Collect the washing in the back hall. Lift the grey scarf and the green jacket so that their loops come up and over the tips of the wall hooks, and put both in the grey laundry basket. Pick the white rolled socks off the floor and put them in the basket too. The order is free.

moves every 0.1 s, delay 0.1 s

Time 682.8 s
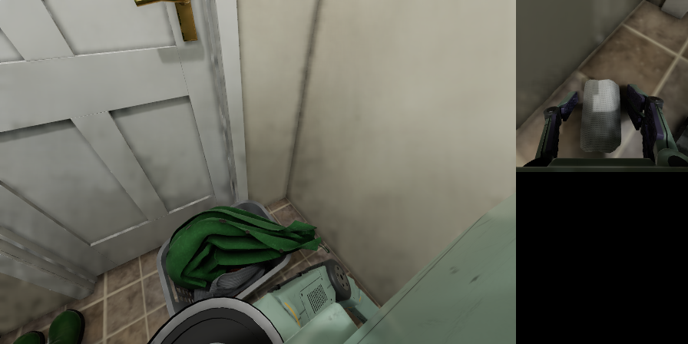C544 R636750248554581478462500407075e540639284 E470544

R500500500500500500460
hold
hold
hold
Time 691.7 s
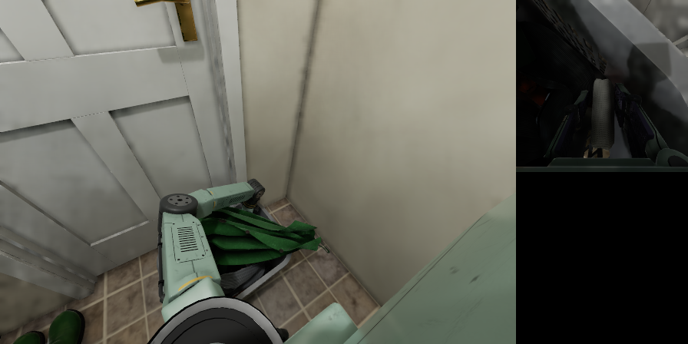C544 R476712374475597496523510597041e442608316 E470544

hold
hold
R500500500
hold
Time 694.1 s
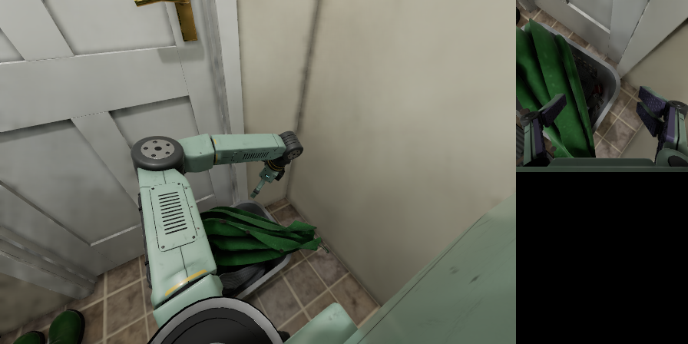C544 R497637372459589519543501590115e445562320 E470544

R510472496504506506500
R505486498502503503500
hold
R500500500
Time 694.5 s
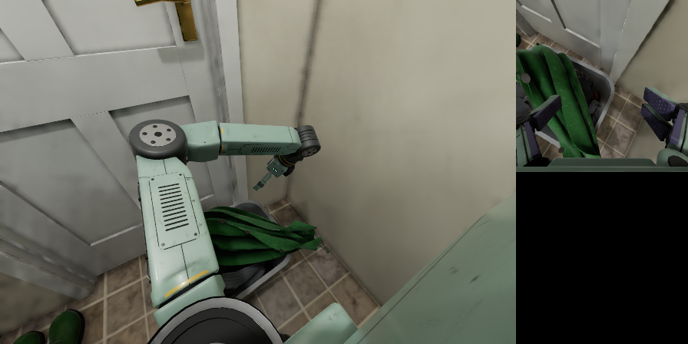C544 R501627371454585527550499587120e447557320 E470544

hold
hold
hold
hold
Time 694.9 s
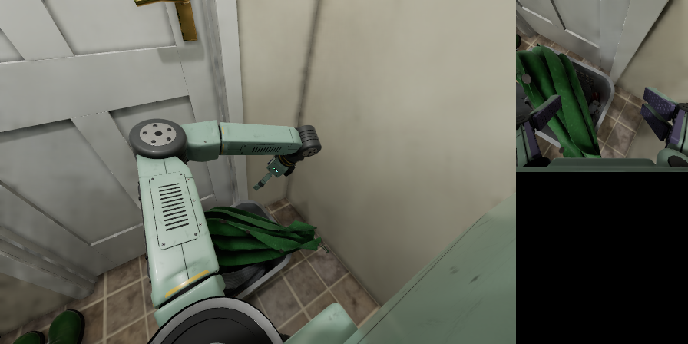C544 R501628371454585527550500587120e447557320 E470544

hold
hold
hold
hold
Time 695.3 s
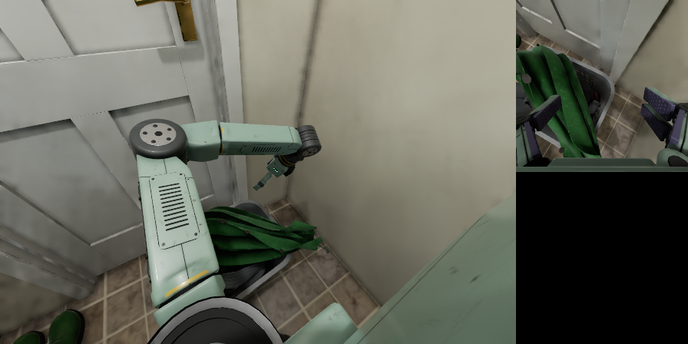C544 R501628371454585527550500587120e447557320 E470544

done
